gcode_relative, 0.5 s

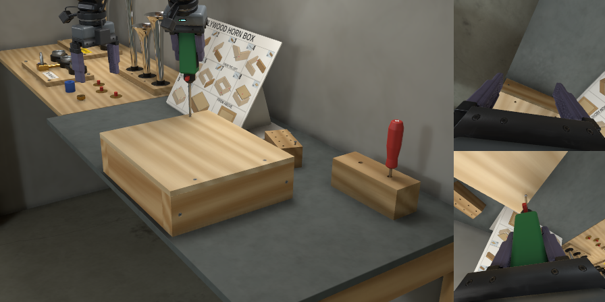R 470 44 261, 24 22 -95, -66 75 0, 46. L 292 193 212, 0 0 -100, 98 18 0, 94. Base. Camera -329 -1126 612, 57 72 -40, 79 -62 0

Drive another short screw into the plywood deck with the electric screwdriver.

T1 G91 G1 X0.0 Y0.0 Z-0.5 A0.0 B0.0 C0.0 S36.5
